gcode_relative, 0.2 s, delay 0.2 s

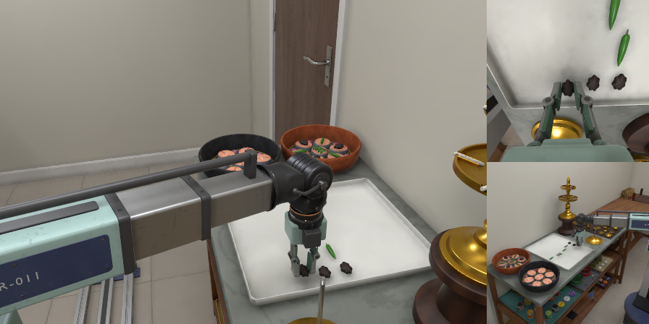R 274 -624 36, 0 0 -100, 0 -100 0, 22. Base. Camera -326 -384 647, 86 -17 -48, -21 -98 -3

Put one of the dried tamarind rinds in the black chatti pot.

G91 G1 X43.6 Y7.1 Z9.3 A-0.1 B0.0 C-2.3 S19.7
